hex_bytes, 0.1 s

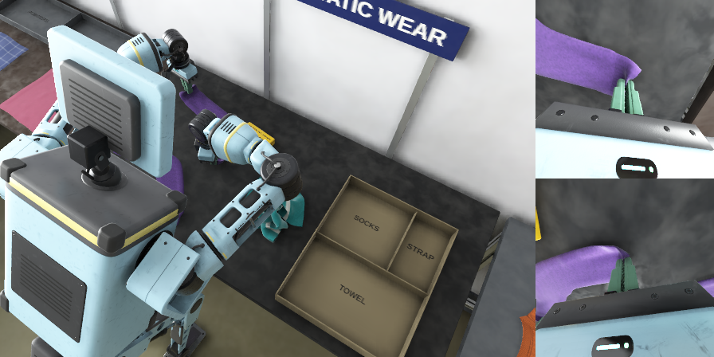R -177 1155 781, 2 100 9, -13 9 -99, 2. L -294 1154 1101, 7 100 -6, -73 9 68, 4. Base. Camera 1184, 0 85 52, 100 0 0

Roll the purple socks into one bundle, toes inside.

8297EB7267EC7E77CAFFF82B7EB7207F08167C6FFF800800800
